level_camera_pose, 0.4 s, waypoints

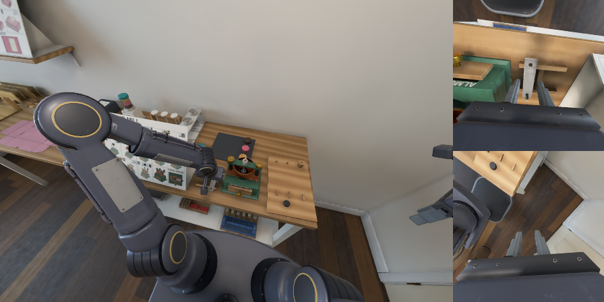R 469 376 115, 0 100 0, 90 0 44, 26. L -61 618 352, 5 97 23, -98 0 22, 36. Base. Camera 657, 0 76 65, 100 0 0
R617594279500600500590500544026 L485654338505597523402500522036 B500500500

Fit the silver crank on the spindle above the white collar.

L485657338505597523402500522036
